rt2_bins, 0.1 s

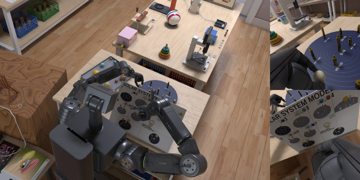R 270 -85 331, -30 83 -47, 54 -26 -80, 81, tips 13 -10 103, 18 89 104, 3 90 105, -11 90 102, -24 88 86. L 645 122 76, -9 -36 -93, -97 24 0, 11, tips 13 -23 105, 13 -56 106, 6 -37 56, -8 -35 50, -18 -35 45. Base. Camera -494 -497 1444, 58 33 -74, 58 -81 10

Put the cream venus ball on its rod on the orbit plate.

0 128 128 128 128 128 128 0 128 128 128 128 128 128 128 128 128 128 128 128 128 128 128 132 117 130 128 128 128 255 128 128 128 128 128 128 128 128 128 128 128 128 128 128 128 128 128 128
